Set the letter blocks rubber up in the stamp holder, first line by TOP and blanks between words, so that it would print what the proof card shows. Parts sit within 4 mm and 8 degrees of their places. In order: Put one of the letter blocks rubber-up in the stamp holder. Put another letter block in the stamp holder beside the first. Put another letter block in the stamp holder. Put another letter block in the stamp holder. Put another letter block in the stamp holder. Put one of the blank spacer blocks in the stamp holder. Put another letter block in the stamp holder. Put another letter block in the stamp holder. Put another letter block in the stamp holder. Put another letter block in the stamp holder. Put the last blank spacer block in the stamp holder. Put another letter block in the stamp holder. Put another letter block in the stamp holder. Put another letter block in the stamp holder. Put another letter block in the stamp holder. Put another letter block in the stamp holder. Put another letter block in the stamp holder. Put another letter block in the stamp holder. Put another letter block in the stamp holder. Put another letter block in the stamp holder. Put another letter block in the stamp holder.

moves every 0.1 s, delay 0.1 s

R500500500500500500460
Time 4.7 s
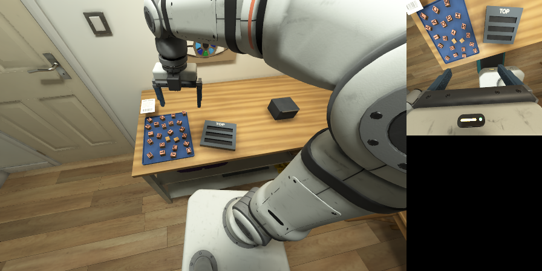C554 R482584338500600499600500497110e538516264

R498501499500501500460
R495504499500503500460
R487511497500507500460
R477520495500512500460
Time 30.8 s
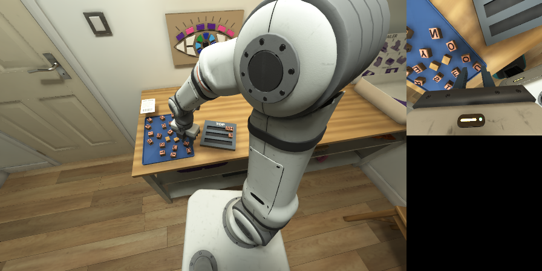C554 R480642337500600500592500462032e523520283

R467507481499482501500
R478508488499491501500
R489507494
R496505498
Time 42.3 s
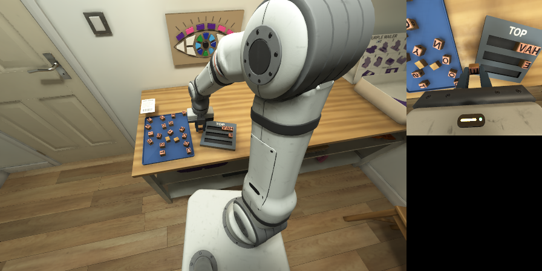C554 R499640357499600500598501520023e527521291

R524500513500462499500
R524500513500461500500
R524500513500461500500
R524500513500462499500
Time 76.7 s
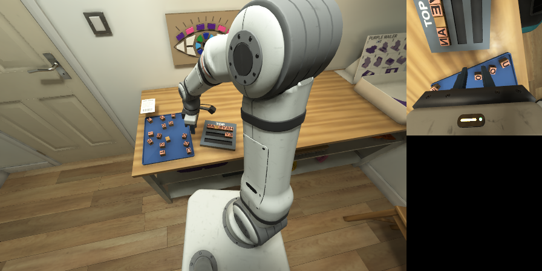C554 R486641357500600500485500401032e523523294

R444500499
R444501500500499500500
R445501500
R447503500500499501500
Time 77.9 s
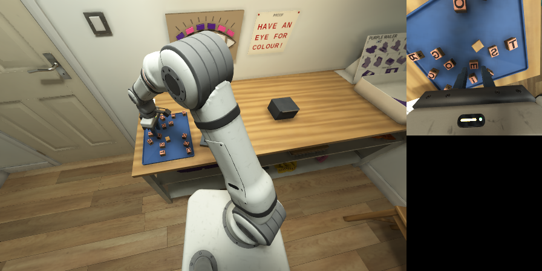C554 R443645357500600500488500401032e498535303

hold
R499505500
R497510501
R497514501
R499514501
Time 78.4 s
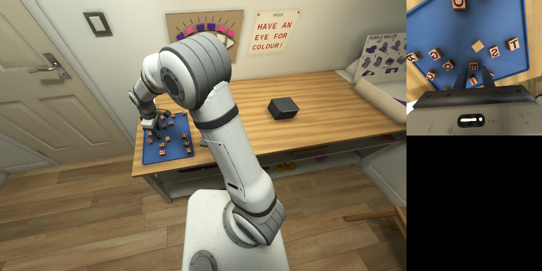C554 R442648357500600500488500401032e497536304

R500513500
R500510500
R500505500
hold
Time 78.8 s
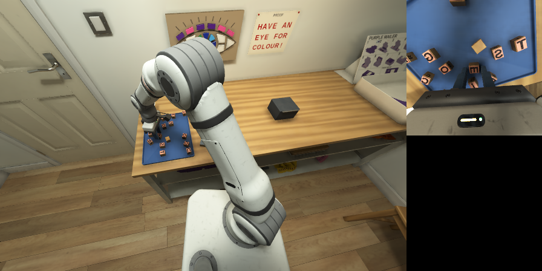C554 R442653357500600500488500401032e495538306

hold
R500500500500500500468
hold
hold
hold
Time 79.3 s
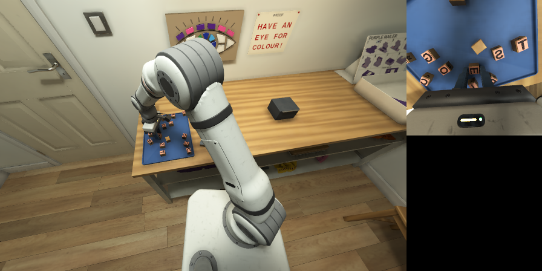C554 R442654357500600500488500401024e495538306

hold
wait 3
R500492500
R501484500
R504475499
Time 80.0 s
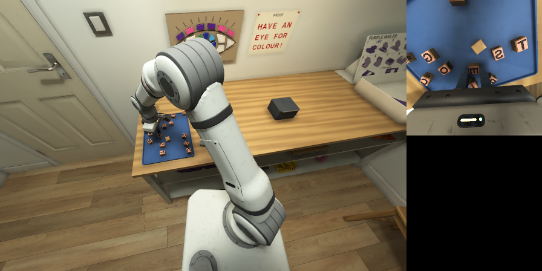C554 R442653357500600500488500401023e495537305

R509472500
R524475500
R539482501499501500500
R549490501
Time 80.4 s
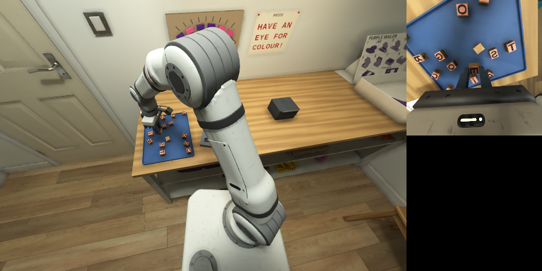C554 R447642357500600500488500401023e502532301

R553497501500501499500
R555500500500501499500
R555500500
R555500500500501499500
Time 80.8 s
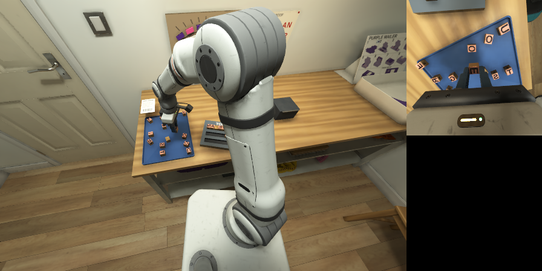C554 R469640358500600500486500401023e514526297

R554500501
R554500501500501499500
R555500501500501500500
R555500501500502500500
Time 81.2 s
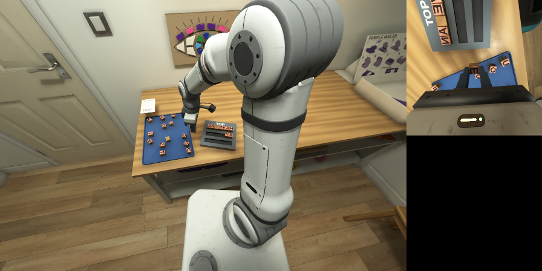C554 R492640358500600500485500401023e524522293

R554500501
R551503501
R547506501
R536509500
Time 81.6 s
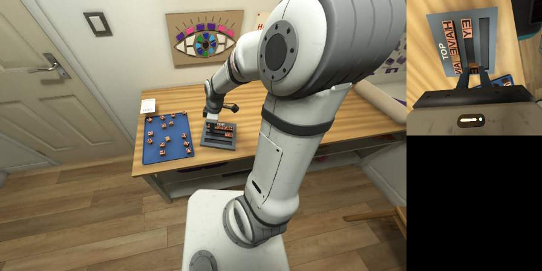C554 R514640358499600500483500401023e532520290

R523509500500501499500
R511508501
R504506501
hold
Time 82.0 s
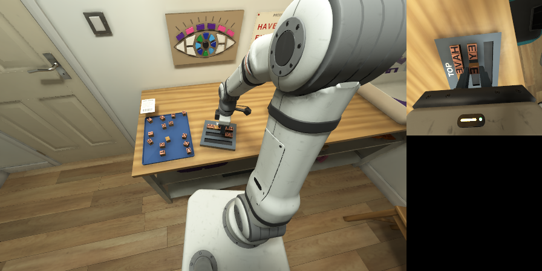C554 R525644358500600500482500402023e535521292

hold
hold
R500506500500499500500
R501512500
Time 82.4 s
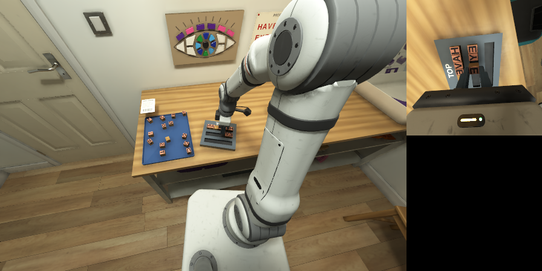C554 R526645358500600500482500402023e535521293

R501515500
R501513499
R501510499
R501508500500500500510
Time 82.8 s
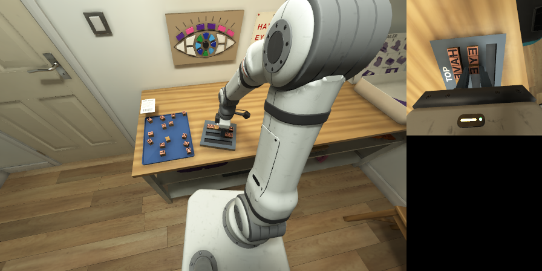C554 R526650358500600500483500401023e535522297

R500505500500500500509
hold
hold
hold
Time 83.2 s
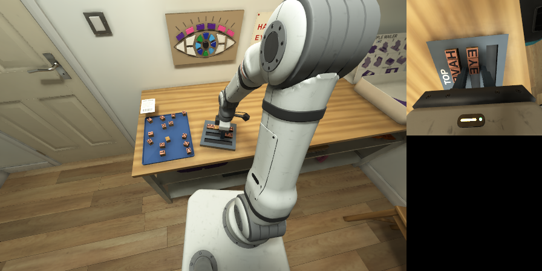C554 R526652358500600500483500401033e535523298

hold
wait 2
R500494500
R499487500
R494480499500498500500
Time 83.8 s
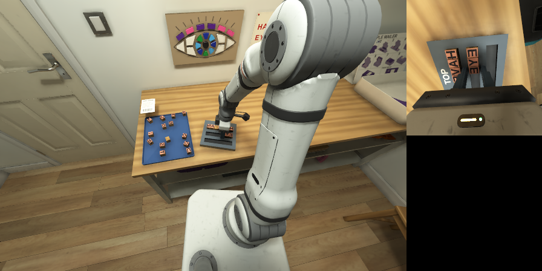C554 R526652358500600500483500401032e535523298

R485477498500496500500
R470479497500492500500
R458485496500488500500
R450493496500486500500
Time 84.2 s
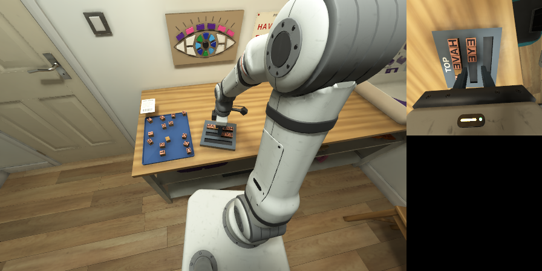C554 R519643358500600500489500401032e533520291

R448498495499485500500
R447500495499485500500
R448501495500485501500
R448500495500485501500
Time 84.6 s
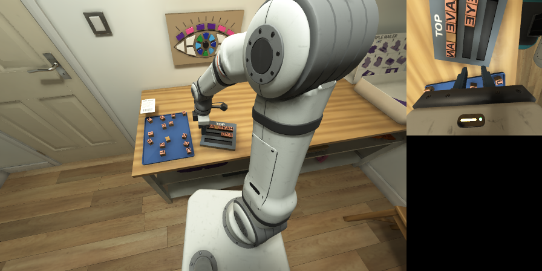C554 R498641356501600500511499401032e526521291

R447500496500486501500
R447501496500486501500
R448501495500486500500
R451503495500487500500
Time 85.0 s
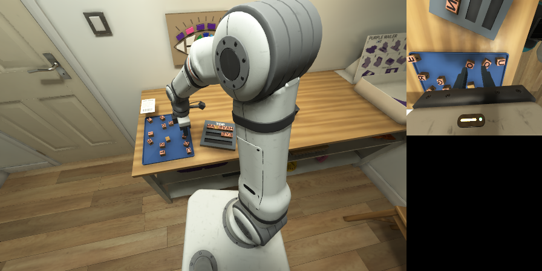C554 R476641354500600500531500405032e517524294

R455506496500489501500
R466508497500493501500
R478508498
R490507499500499500500
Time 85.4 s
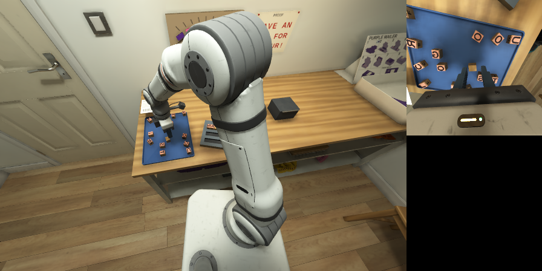C554 R457643352500600500546500411032e507528297

R497505500
R500503500
hold
hold
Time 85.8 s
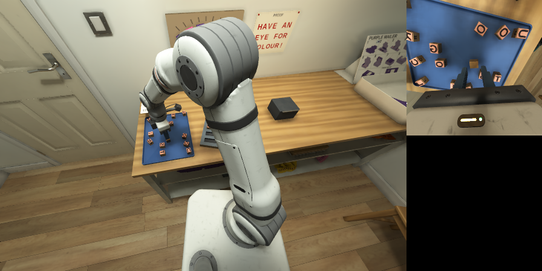C554 R455645352501600500547500412032e505529299

hold
R499509500500501501500
R498518499500502501500
R499520500
R500516500
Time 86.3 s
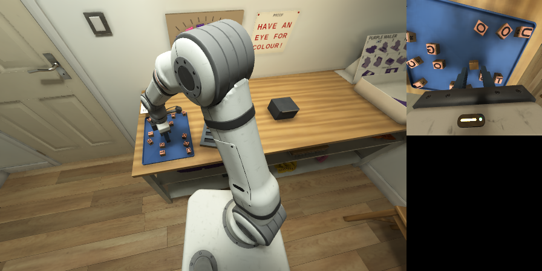C554 R454649352500600500545500411032e504531300

R500509500
R500503500
R500500499
R500500499500500500468
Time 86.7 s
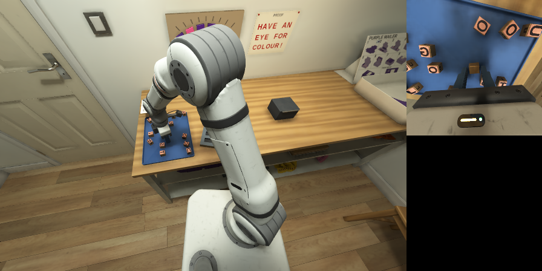C554 R454654352500600500545500411032e502532302

R500500500
hold
hold
hold
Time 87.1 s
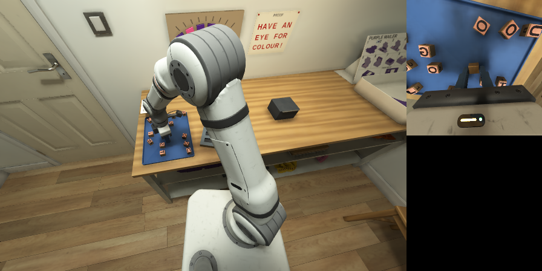C554 R454654352500600500545500411023e502532302

hold
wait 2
R500492500
R501484500
R503475500500501500500
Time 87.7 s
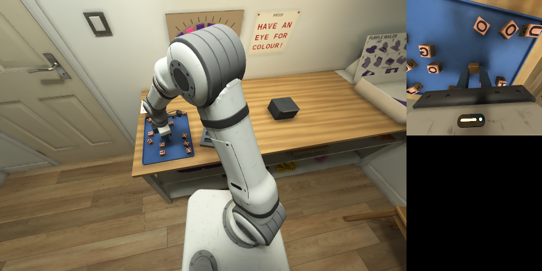C554 R454653352500600500545500411023e502532301

R509472501500503500500
R522475502500507500500
R536482504500510500500
R546491505500513499500
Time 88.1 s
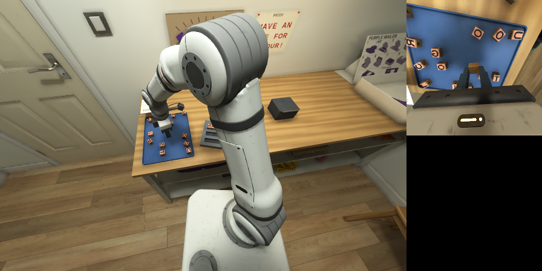C554 R459642352499600500541501409023e509527297

R549497506499514499500
R550500506500515499500
R551500506500515500500
R551500505500515500500
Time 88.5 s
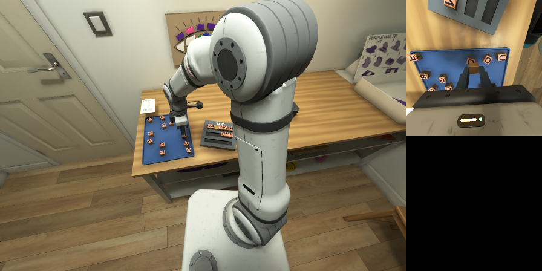C554 R479640354500600500522500402023e519523294

R550500506500515499500
R550500506500515499500
R550500506500514499500
R548503505500512499500
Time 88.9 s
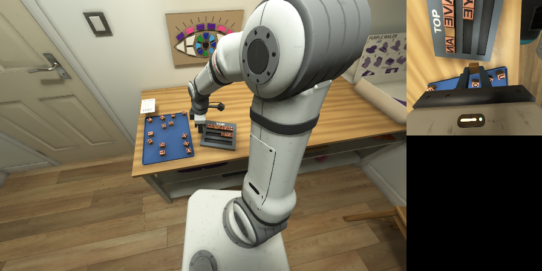C554 R500640357500600500499500400023e528521291

R543506505500510499500
R533508504500507500500
R522508502500504500500
R510507501
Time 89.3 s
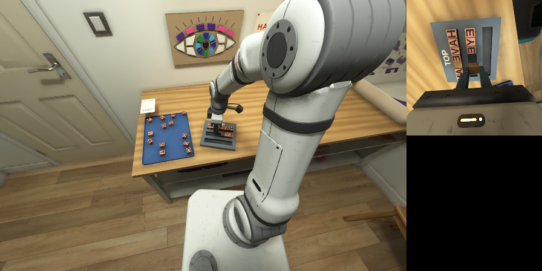C554 R518642359499600499484499401023e533521292

R503505501
R500503500
R500501500
hold
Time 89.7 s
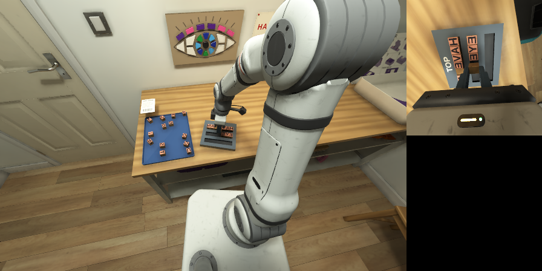C554 R521644359500600500483499401023e534521294

hold
R500507499
R501514499
R501516500
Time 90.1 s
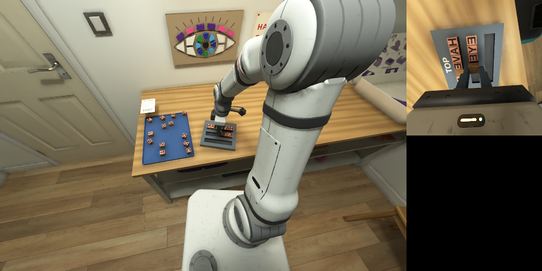C554 R521647359500600500483499401023e533521294

R501512500
R501510499
R500508500500500500510
R500505500500500500509
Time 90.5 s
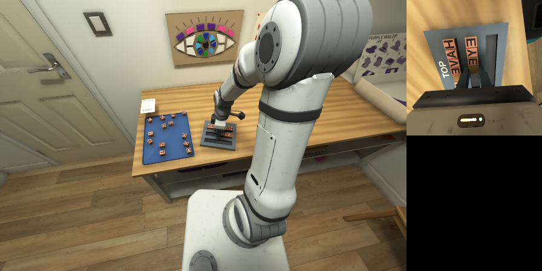C554 R521652359500600500483499401023e533523298

hold
hold
hold
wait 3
R500494500
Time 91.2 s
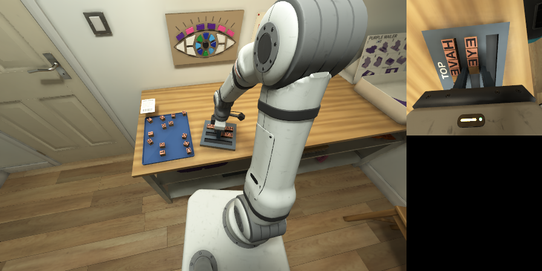C554 R521653359500600499483499401032e533523299

R499487501
R495479504500499500500
R488476510500496500500
R476480520500492500500
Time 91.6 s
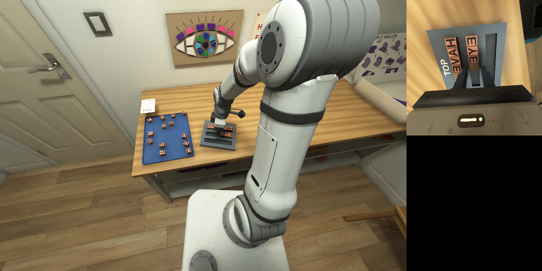C554 R520648360500600500484499401032e533522296

R466486529500489500500
R459493534500487500500
R458498535500486500500
R458500535500486500500
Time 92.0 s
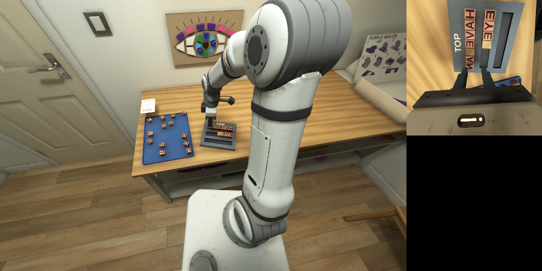C554 R507641370500600499498499400032e528525301

R458500535501487500500
R458500534501487501500
R458501534500487501500
R460503533500488500500
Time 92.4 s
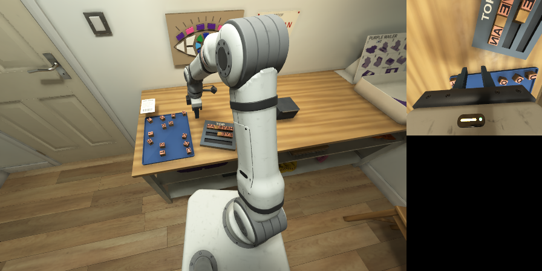C554 R489641385500600500518500402032e519532313

R463505530501490500500
R473507522501494501500
R483508515501497501500
R492507507
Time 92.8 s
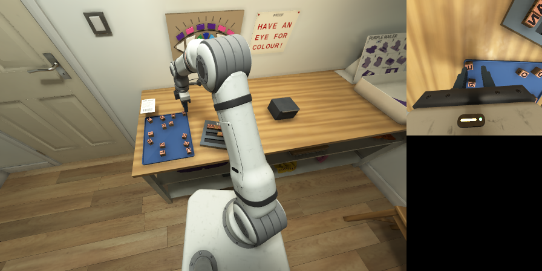C554 R474643397500600500532500405032e511542323

R497504502
R499502500500500500500
R500501500
hold
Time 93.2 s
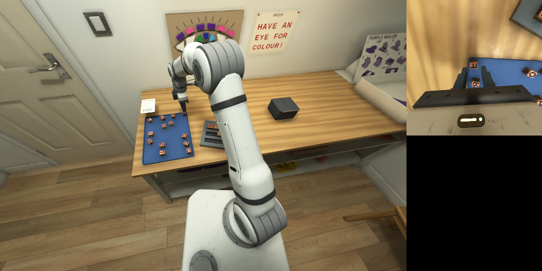C554 R472646399500600500533500406032e509544325

hold
hold
hold
R500508500
R499517501
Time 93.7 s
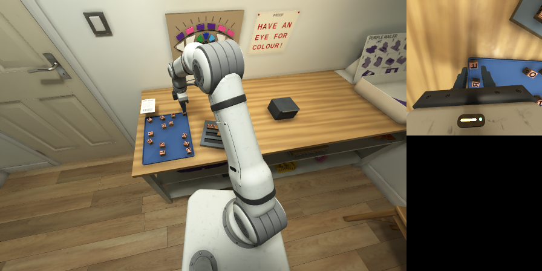C554 R472646399500600500533500406032e509545325

R499520501
R499516500
R500508499
R500503500
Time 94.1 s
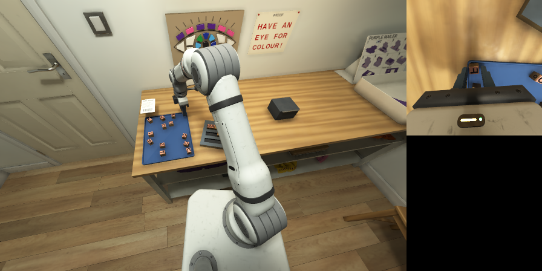C554 R472653400500600500533500406032e507547328

hold
R500499500500500500468
hold
hold
hold
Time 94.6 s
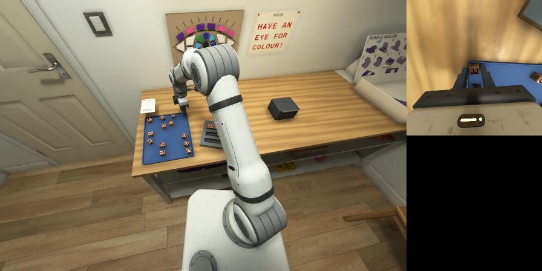C554 R472653400500600500533500406030e507548328

hold
hold
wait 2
R500493500
R500485499
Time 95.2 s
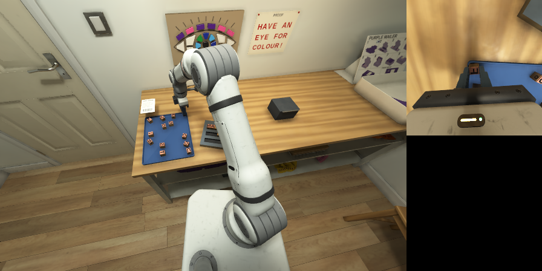C554 R472653400500600500533500406023e507548328

R502475498500498500500
R504471497500494500500
R509475492500484500500
R515483487500474500500
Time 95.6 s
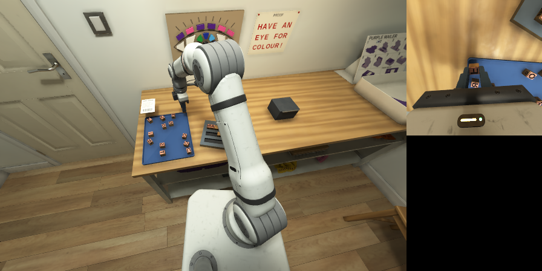C554 R473644399500600500537500407023e509544324

R519491483500468500500
R520496482499465499500
R520499481499464499500
R520500482500463500500
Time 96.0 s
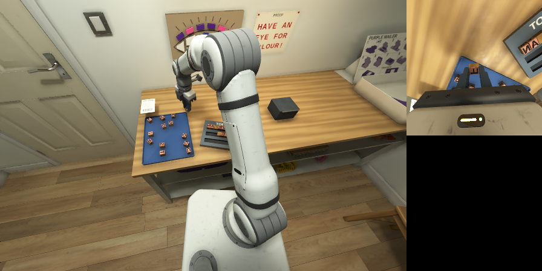C554 R480640393500600500573500431023e514537318

R521500481500463500500
R521500481500464499500
R521500482500464499500
R521499482499463500500
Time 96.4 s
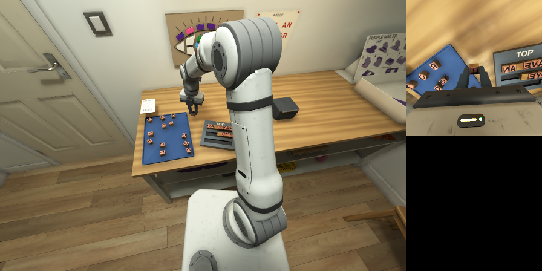C554 R488640385500600500598500478023e519532312

R521499482499463500500
R520500481500464499500
R520500481500464499500
R521500481500463500500
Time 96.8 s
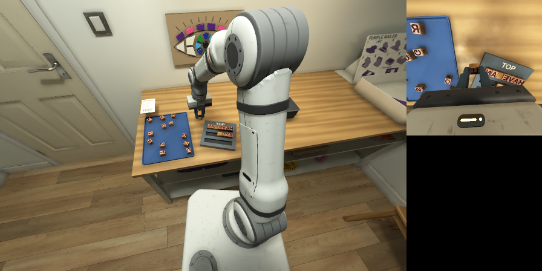C554 R497640377500600500595500531023e524527305

R521500482499463500500
R521500482500464499500
R521500482500464499500
R520500481500464500500
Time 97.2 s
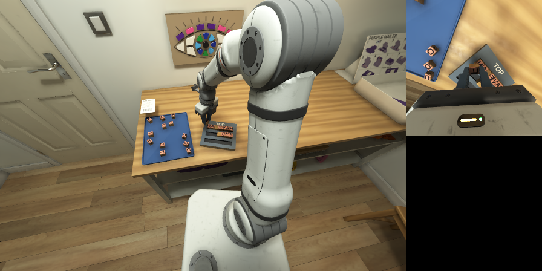C554 R506640369500600500566500575023e528524299

R519503482499468500500
R518506484499474499500
R514508488500483499500
R509509492500491500500
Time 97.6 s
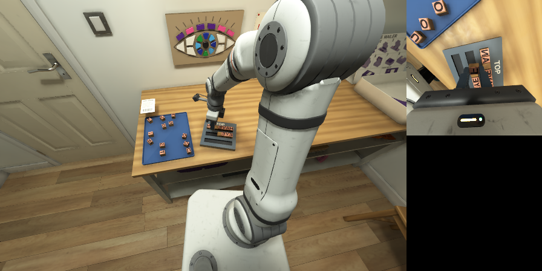C554 R514641362500600500525500597023e532521294

R504508496500496500500
R501506499
hold
hold
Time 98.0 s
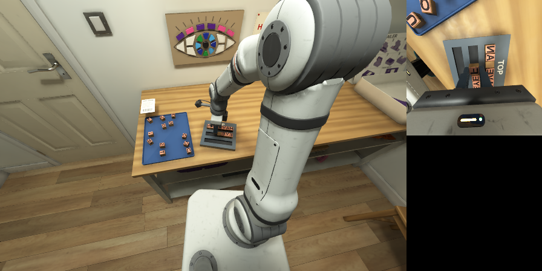C554 R517644359500600500517500599023e532521294

R500500500
hold
R500501500
R501506501500500501500
R501511501
R501513500500501501500
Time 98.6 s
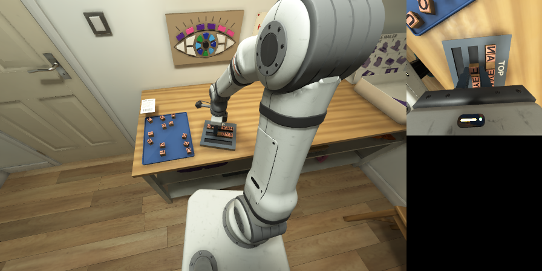C554 R517646360499600500517500599023e532522295

R501512499
R501510500
R501508500500499500510
R500504500500499500509
